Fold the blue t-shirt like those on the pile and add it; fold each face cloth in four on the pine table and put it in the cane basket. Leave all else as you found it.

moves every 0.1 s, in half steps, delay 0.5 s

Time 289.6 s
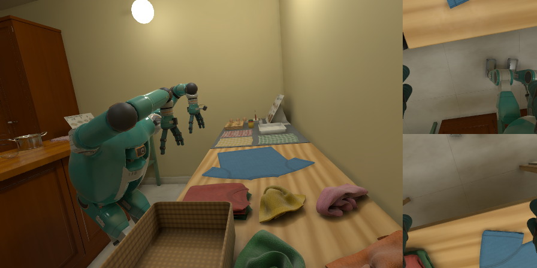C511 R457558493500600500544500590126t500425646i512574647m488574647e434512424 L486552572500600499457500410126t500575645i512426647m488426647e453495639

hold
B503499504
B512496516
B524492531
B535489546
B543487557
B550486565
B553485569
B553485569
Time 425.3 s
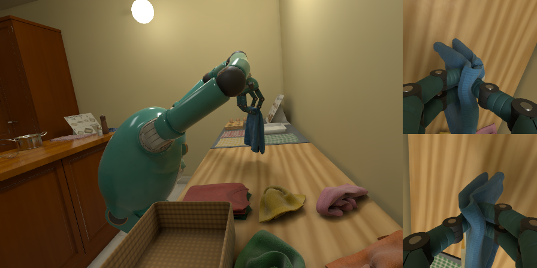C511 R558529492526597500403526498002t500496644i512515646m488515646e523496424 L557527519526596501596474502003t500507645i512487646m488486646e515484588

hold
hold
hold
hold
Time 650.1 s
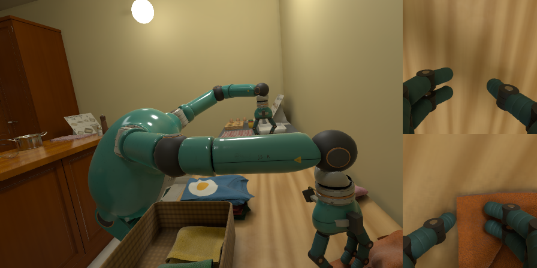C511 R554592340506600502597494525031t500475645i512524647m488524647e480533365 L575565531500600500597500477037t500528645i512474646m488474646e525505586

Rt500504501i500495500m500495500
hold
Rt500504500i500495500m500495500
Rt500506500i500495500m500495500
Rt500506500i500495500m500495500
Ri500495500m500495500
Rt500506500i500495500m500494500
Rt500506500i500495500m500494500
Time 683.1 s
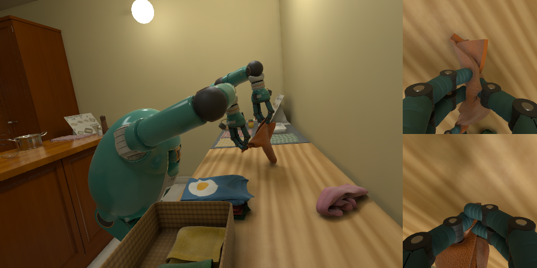C511 R534564472520598507446506584000t500496645i512502645m488508647e504512396 L566542494512599497558491419000t500510646i512495648m488495648e530496563

R476540485 L477540488502504505500
R475536487 L479536488500502504500
R477530488 L479534488499500506500
R478528486 L481532489501500507500
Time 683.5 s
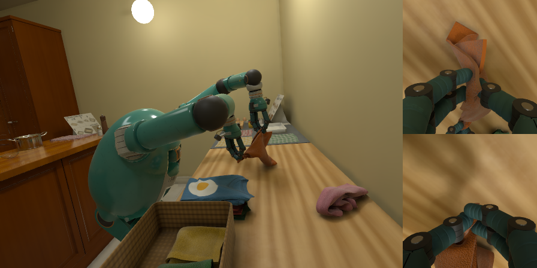C511 R527576469518598509448502585000t500496645i512502645m488508647e503517391 L560553490508600499554495416000t500509646i512495648m488495648e532498562

R480526487 L483530488502500505500
R482524487 L483528490500500504500
R483520488 L484524491500500504500
R490512493 L492514494
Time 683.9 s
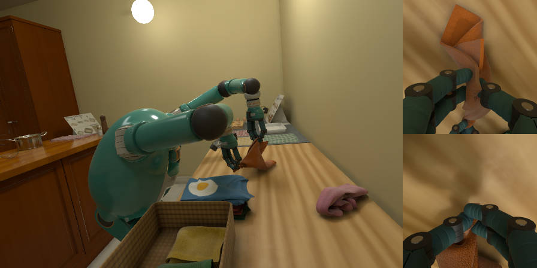C511 R522583467517598510448501586000t500496645i512502645m488508647e501521387 L555561488505600499552497415000t500509646i512495648m488495648e534501560

hold
hold
hold
hold
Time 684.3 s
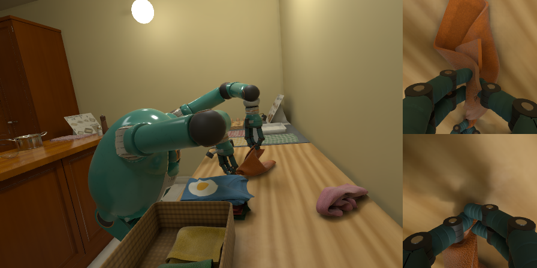C511 R518588464517598510448500586000t500496645i512502645m488508647e499524384 L551567485500600500552500415000t500509646i512495648m488495648e535504558

Rt500512493i500495497m500489495
Rt500499497i500506500m500500498
Rt500484500i500518502m500512500
Rt500479501i500520502m500517501
Rt500479501i500518502m500518501
Rt500489500m500510500
Rt500497500m500503500
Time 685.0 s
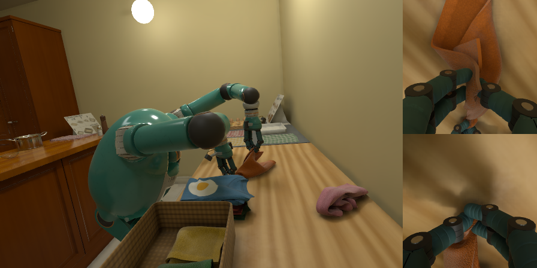C511 R517589463517598510448500586000t500495645i512502645m488508647e499524384 L551569485500600500553500415000t500509646i512495648m488495648e535504557

hold
hold
hold
hold
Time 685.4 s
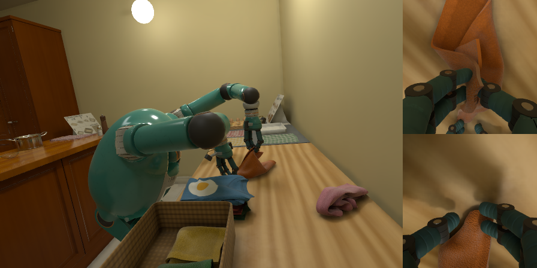C511 R517589463517598510448500586034t500473645i512523647m488525647e499525384 L551569485500600500553500415000t500509646i512495648m488495648e535504557

hold
R496494498
R493484497e494482493
R486472496
R480466495499496502500
R482462496498488504500
R489456500498482505500
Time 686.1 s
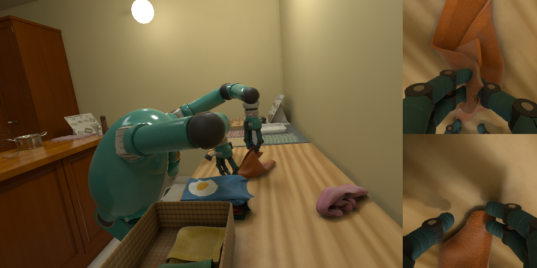C511 R517589463517598510448500586034t500474646i512525647m488525647e499524384 L551569485500600500553500415000t500509646i512495648m488495648e535504557

R494458499496480505500
R497464501496482505500
R499476502498488504500
R499490502499494502500
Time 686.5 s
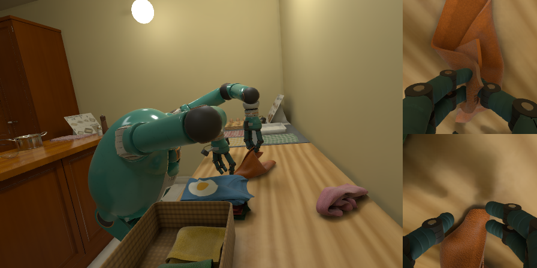C511 R514581462516598510445500583034t500474646i512525647m488525647e497519382 L551569485500600500553500415000t500509646i512495648m488495648e535504557

R500498500
hold
hold
R508496497502492501500 L498502504496500498500
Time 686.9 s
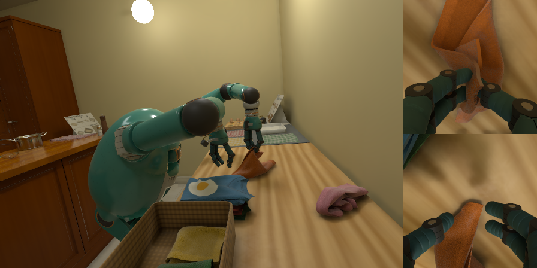C511 R513574462511599509434500575034t500474646i512525647m488525647e497515383 L551569485500600500553500415000t500509646i512495648m488495648e535504557

R518492495503484499500 L496504505495500498500
R524490495504482500500 L496506505494500495500
R527490494504478500500 L498506505492500494500
R528490495504476500500e493502490 L496508509489500495500
R532490497504474500500 L496508509490500493500
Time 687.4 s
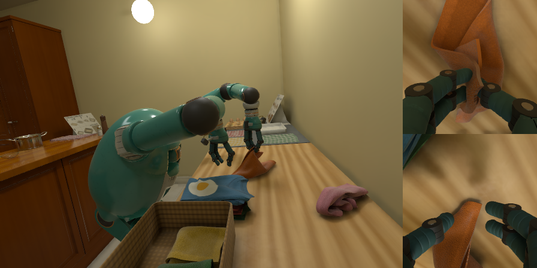C511 R513573462511599509433500575034t500474646i512525647m488525647e496515383 L551569485500600500553500415000t500509646i512495648m488495648e535504558

R534490498505472498500 L496508509490500493500
R536492499505470498500 L494510508488500492500
R539492500505468498500 L493512510486500492500
R539494502505466498500 L495512511485500493500
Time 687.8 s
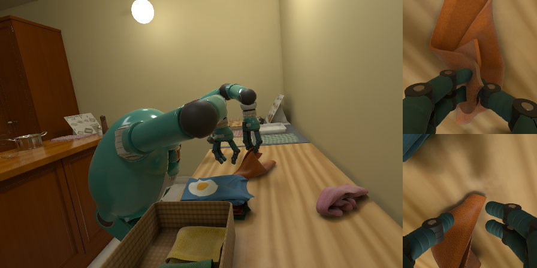C511 R519571461509599515421498562034t500474646i512525647m488525647e495517381 L550570486504600493552492415000t500509646i512495648m488495648e534505564

R540498505507464499500 L495512511487500494500
R541500507507464499500 L493512510488500492500e488502532
R542500508505464498500 L492512512488500492500
R545504512505464498500e520510524 L492512512488500492500
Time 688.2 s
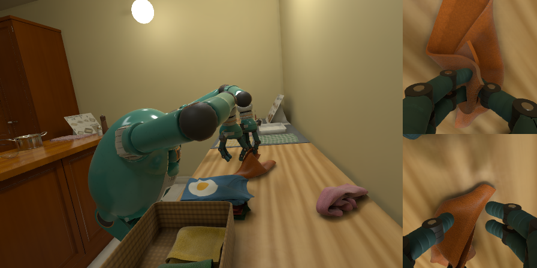C511 R526569461506598519411497545034t500474646i512525647m488525647e496519381 L549572488510598486552483416000t500510646i512495648m488495648e533506571

R547508517508464497500 L494516513490500493500
R548510519508464497500 L495516511490500493500
R546514520506464496500 L493514510489500495500
R540514522506466496500 L493512510489500495500
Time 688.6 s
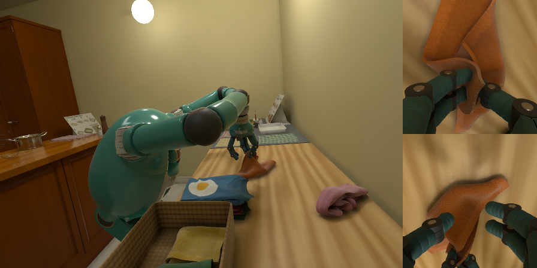C511 R535569462500597525402496519034t500474646i512525647m488525647e499523384 L548575490515596476550472418000t500510646i512495647m488495648e530507578

R534516522506468496500 L494510508490502493500
R527518519506470496500 L497510507492500494500
R519520517505476498500 L498508505493500497500
R510524516503486499500 L497504503495500498500
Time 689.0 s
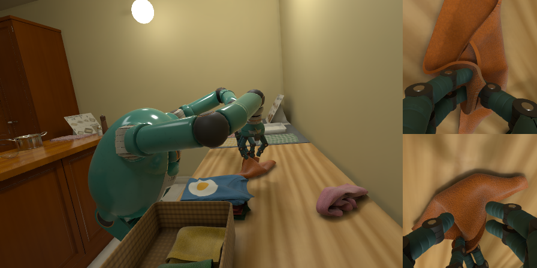C511 R545570466494595530400496491034t500474646i512525647m488525647e505527391 L546578492520593468549462421000t500510646i512495647m488495648e528510585

R504532515501494498500 L499502502
R503540512e504514506 L500502500
R500540511 L500502500
R499534508
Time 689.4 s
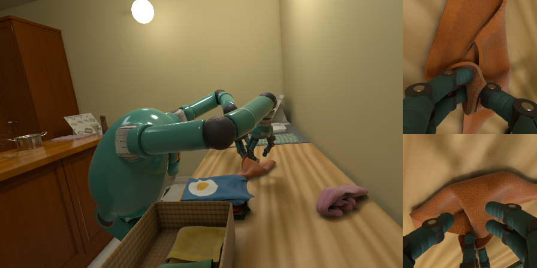C511 R552574470488594532405499468034t500474646i512525647m488525647e509531399 L546580494524589462547455424000t500510646i512495647m488495648e526512589

R498520505
hold
hold
hold
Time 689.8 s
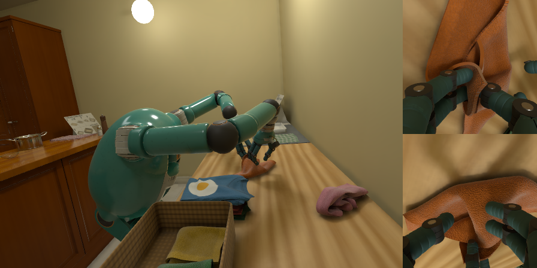C511 R553582474487594532407500463034t500474646i512525647m488525647e510535401 L545581494525588460546453425000t500510646i512495647m488495648e525513590

R499506502
R497514503
R496518505
R498516505
